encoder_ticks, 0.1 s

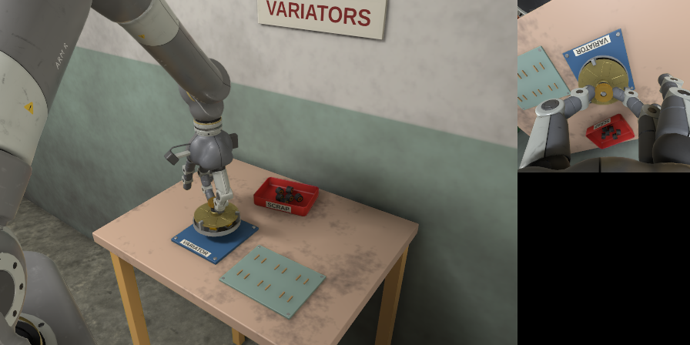R joints -47 50 -12 87 0 52 -66, 541 391 101, 0 0 -100, 13 99 0, 26, tips 0 -26 175, 30 100 174, 0 23 177, -30 102 173. Torso joints 879. Camera 127 -366 665, 50 70 -50, 80 -59 -3
1514,2620,1916,3036,2044,2634,1293,26,0,-26,175,30,100,174,0,23,177,-30,102,173,879

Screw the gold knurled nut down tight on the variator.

1465,2631,1845,3031,2108,2653,1540,11,0,1,164,30,97,175,0,-18,156,-30,97,176,879
